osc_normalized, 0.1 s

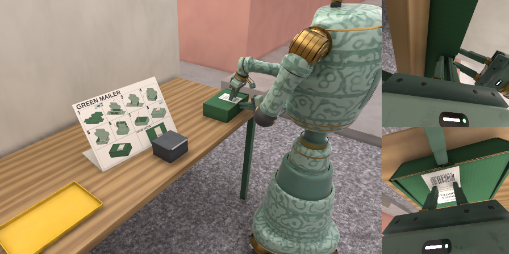R 465 -21 89, 31 1 -95, -3 100 0, 36. L 401 -15 57, 97 0 -25, 25 1 97, 9. Base. Camera -225 1222 764, 53 -66 -53, -79 -62 -2

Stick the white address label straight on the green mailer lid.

[-0.032, -0.002, 0.000, 0.000, 0.000, 0.000, 0.34, 0.000, 0.000, 0.000, 0.000, 0.000, 0.000, 0.83, 0.000, 0.000, 0.000]
